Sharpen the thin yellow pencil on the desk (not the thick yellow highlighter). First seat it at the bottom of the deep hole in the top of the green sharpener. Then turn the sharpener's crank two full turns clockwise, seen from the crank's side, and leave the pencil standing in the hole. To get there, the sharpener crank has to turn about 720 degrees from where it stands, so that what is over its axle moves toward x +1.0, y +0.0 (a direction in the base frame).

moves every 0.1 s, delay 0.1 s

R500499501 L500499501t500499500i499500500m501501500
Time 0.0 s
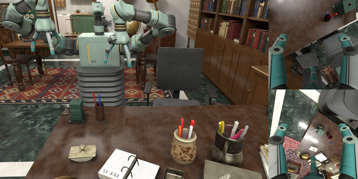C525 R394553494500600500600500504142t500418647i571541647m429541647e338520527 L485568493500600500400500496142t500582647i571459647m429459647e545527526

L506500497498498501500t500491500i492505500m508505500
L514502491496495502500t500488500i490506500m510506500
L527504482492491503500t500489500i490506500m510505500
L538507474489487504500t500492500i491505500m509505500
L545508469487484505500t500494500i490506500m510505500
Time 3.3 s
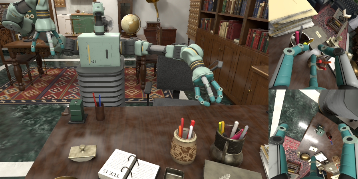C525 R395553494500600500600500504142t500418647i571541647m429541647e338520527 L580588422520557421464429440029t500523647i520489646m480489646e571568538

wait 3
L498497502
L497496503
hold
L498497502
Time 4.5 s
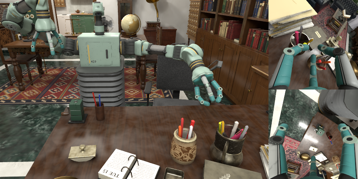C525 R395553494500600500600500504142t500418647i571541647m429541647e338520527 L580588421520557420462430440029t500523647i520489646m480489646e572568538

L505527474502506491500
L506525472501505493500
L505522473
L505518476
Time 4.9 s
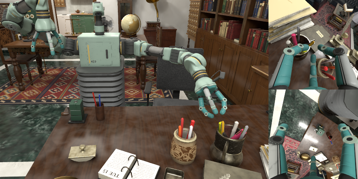C525 R395554494500600500600500504142t500418647i571541647m429541647e338520527 L582597412520558421452435441029t500523647i520489646m480489646e566571531

L504514480
L503511485
L502507489
hold
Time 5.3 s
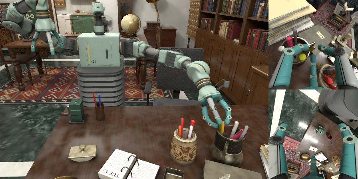C525 R395553494500600500600500504142t500418647i571541647m429541647e338520527 L584603405520557421451435441029t500523647i520489646m480489646e558573522

L500500498
hold
hold
hold
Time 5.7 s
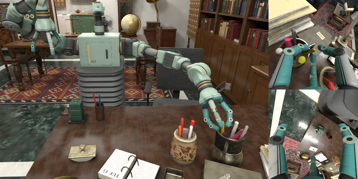C525 R395553494500600500600500504142t500418647i571541647m429541647e338520527 L584604403520557420451435441029t500523647i520489646m480489646e554574519

hold
hold
L498498503
hold
L498498504
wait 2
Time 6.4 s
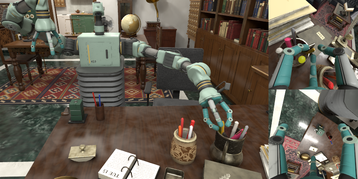C525 R395553494500600500600500504142t500418647i571541647m429541647e338520527 L584603404520557420451435441029t500523647i520489646m480489646e555574519

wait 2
Lt500494500i496502500m504502500
L498499503
Lt500494500i496502500m504502500
Lt500494500i496502500m504503500
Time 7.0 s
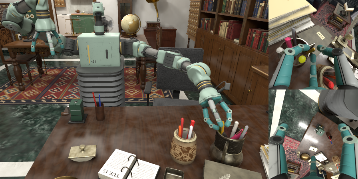C525 R395553494500600500600500504142t500418647i571541647m429541647e338520527 L584604404520557420451435441023t500519647i517490647m483490647e555574520

Lt500494500i496502500m504503500
Lt500494500i496502500m504503500
Lt500494500i495503500m505502500
Lt500498500i499500500m505502500
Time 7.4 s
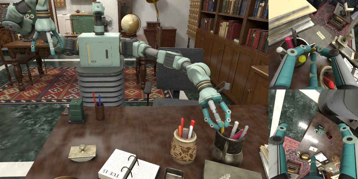C525 R395553494500600500600500504142t500418647i571541647m429541647e338520527 L584604404520557420451435441012t500512647i513492647m487493647e556574520

Lt500500499m505502500
L499498502i500500499m505503500
Lt500497499i497502499m501501499
Lt500494498i493504497m504502497
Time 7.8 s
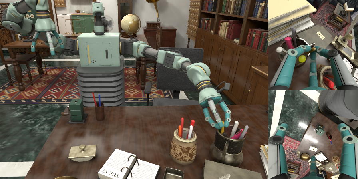C525 R395553494500600500600500504142t500418647i571541647m429541647e338520527 L584604404520557421451435441009t500511647i514492647m491495647e556574520

hold
hold
L498493503
L497487503
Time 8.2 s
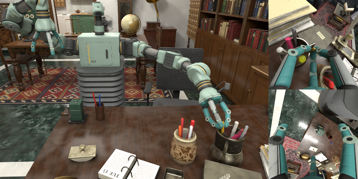C525 R395553494500600500600500504142t500418647i571541647m429541647e338520527 L584604404520557421451435441005t500509647i513492647m493496646e555574520

L496477504
L495469505
L494461506
L493455507
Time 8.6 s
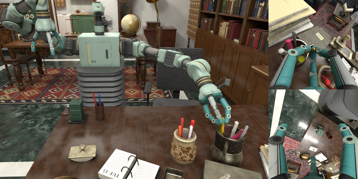C525 R395553494500600500600500504142t500418647i571541647m429541647e338520527 L584598405520557421451435441005t500509646i513492647m493496646e556571521

L493452507
L492451507
L493451507
L492452506
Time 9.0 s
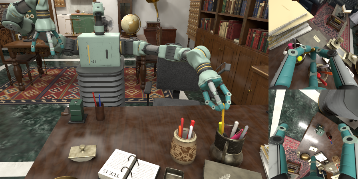C525 R395553494500600500600500504142t500418647i571541647m429541647e338520527 L582584406520557420451435441005t500509646i513492647m493496646e557563522

L494459506
L495467505m503500499
L497480504
hold
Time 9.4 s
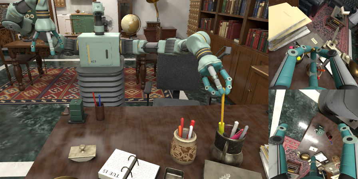C525 R394553494500600500600500504142t500418647i571541647m429541647e338520527 L580570408520557421451435441005t500508646i513492647m493496646e556556521

L498496502
hold
hold
R498505500500500497500 L486498508501503500500
R497511498500500493500 L473498514501507500500
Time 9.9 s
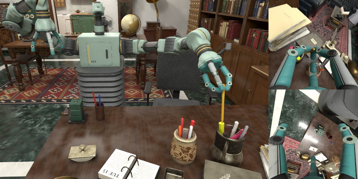C525 R395553494500600500600500504142t500418647i571541647m429541647e338520527 L580568408520557421451435441005t500508646i513492647m493496646e555554521

R496520495500500488500 L456497521501512500500
R495525494500500484500 L446497526502516500500
R494529493500500482500 L439496529502518500500
R494530493500500481500 L437496530503519500500
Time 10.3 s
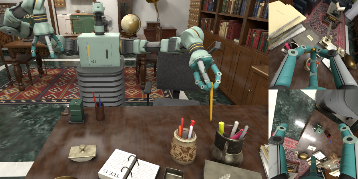C525 R394559492510599500599490504142t500418647i571541647m429541647e332528525 L568567413511558420445436446005t500508646i513492647m493496646e562556527

R494531493500500481500 L436496529502519501500
R495531493501500480500 L436497529502519501500i494505496m503500499
R495531492501500480500 L436497529502519501500
R495531492501500481500 L437497529503518500500
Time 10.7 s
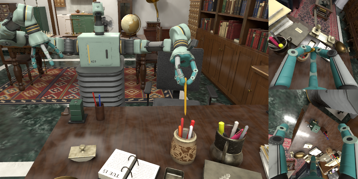C525 R393569490532595501595468504142t500418647i571541647m429541647e323544526 L547567422494560420435437457005t500508646i513492647m493496646e567556533

R495531492500500481500 L437496529503518500500
R495531492500500481500 L437496529503519500500
R495532492500500481500 L437497529502519501500
R495532492500500481500 L437497528502519501500
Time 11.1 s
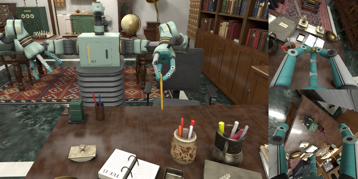C525 R392580487552585502585448503142t500418647i571541647m429541647e315558530 L525566431478563425427438470005t500508646i513492647m493496646e567556534

R496532492500500481500 L437497528502519501500
R496532492501500481500 L438497528503519501500
R496531492501500481500 L438497529503518500500
R496531493501500482500 L438497528502518500500e484493484
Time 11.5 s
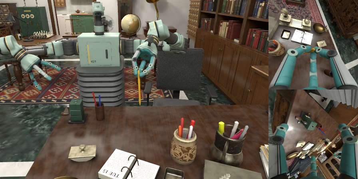C525 R391590484569572503572431503142t500418647i571541647m429541647e310570536 L504566440462564433423438485005t500508646i513492647m493496646e565556531

R497528493500501483500 L437497528502518500500
R497525494500501485500 L437497528502519501500
R498519495500501488500 L437497529502519501500
R499514497500500492500 L438497528502519501500
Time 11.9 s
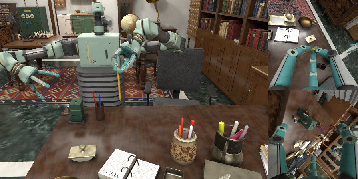C525 R391600481582557503557418502142t500418647i571541647m429541647e308579540 L482565449450566444421439499005t500508646i513492647m493496646e560553526

R500508499499500495500 L438497528502518500500
L438497528503518500500
L438497528503518500500
R501498501500500500500 L438497528502518501500
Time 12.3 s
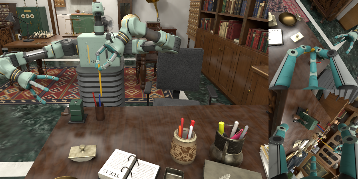C525 R390604480587550503550413502142t500418647i571541647m429541647e308582541 L461565458439567458423438514005t500508646i513492647m493496646e551552519

L439501529502518501500
L442506530502516501500
L452514529501512500500
L463521527501508500500
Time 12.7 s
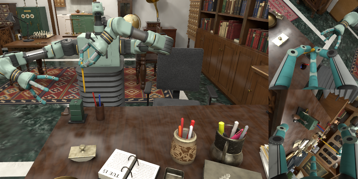C525 R390604480587550503550413502142t500418647i571541647m429541647e308582541 L440565468432568473427437528005t500508646i513492647m493496646e539551511

L473527526
L479530525
L483530523
L486527520500500501500
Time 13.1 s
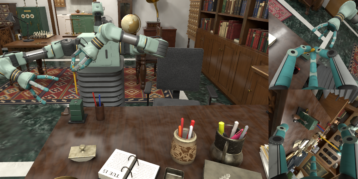C525 R390604480587550503550413502142t500418647i571541647m429541647e308582541 L428573476430568478429437532005t500508646i513492647m493496646e534555507

L489521515
L492515512
L496508507
hold
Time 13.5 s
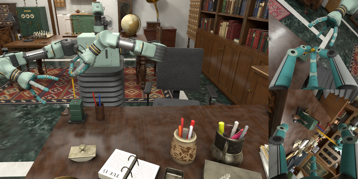C525 R390604480587550503550413502142t500418647i571541647m429541647e308582541 L424582482430567478430437532005t500508646i513492647m493496646e532560506

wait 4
R501498502 L502499501
R502497503 L503499500
hold
hold
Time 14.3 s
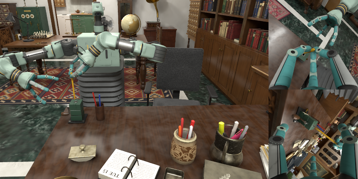C525 R390604480587550503550413502142t500418647i571541647m429541647e308582541 L423583482430568478430437532005t500508646i513492647m493496646e532560506

L502499501
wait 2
L502501502
L502504502501500501500
L502505502502500501500
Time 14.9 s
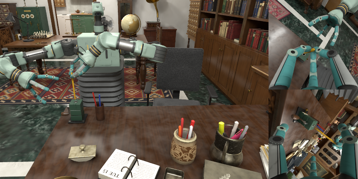C525 R390604480587550503550413502142t500418647i571541647m429541647e308582541 L424583482429568478430437532005t500508646i513492647m493496646e532561506

L502505501
hold
hold
hold
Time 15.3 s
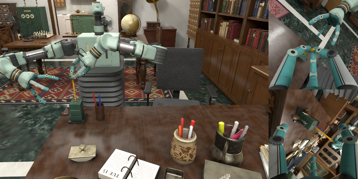C525 R390604480587550503550413502142t500418647i571541647m429541647e308582541 L424585482429567480430436531005t500508646i513492647m493496646e533563506

L501499502
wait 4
L500499502
L500500503
L499501503
L500503503
L501504502
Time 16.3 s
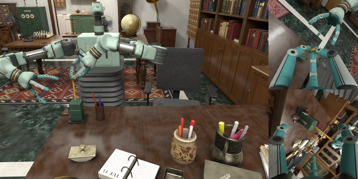C525 R390604480587550503550413502142t500418647i571541647m429541647e308582541 L424586483429567480430436531005t500508646i513492647m493496646e533563506

L501505502
L501506501
L501506501
L501506501
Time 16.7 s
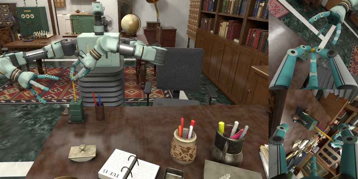C525 R390604480587550503550413502142t500418647i571541647m429541647e308582541 L424587483429567480430436531005t500508646i513492647m493496646e533564506

L501506501
L501506502
L501506502
L501506502
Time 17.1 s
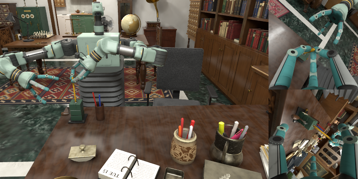C525 R390604480587550503550413502142t500418647i571541647m429541647e308582541 L424590483429567480430436531005t500508646i513492647m493496646e533566506

L501506501
L501506501
L501505501
L501505501
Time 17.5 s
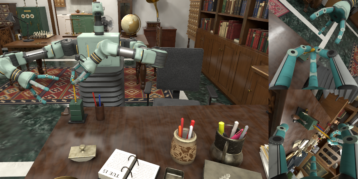C525 R390604480587550503550413502142t500418647i571541647m429541647e308582541 L424592483429567480430436531005t500508646i513492647m493496646e533567506

L501505501
L501506501
L501506501
hold
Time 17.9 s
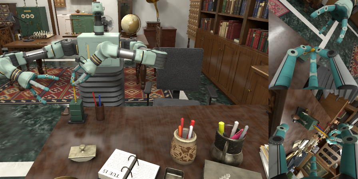C525 R390604480587550503550413502142t500418647i571541647m429541647e308582541 L424595483429567480430436531005t500508646i513492647m493496646e534569506

L501499501
hold
hold
Li493503497
